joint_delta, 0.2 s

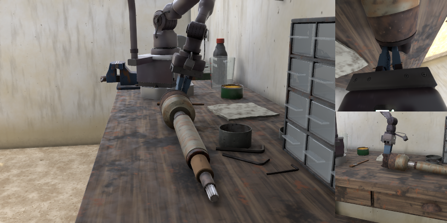R joints 18 58 -47 97 34 48 -19, 223 -353 980, -26 -6 -96, -81 -53 25, 9. Camera 626 -1290 1169, -42 87 -25, 90 43 -2

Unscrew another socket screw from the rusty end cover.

R345670381447398551676491
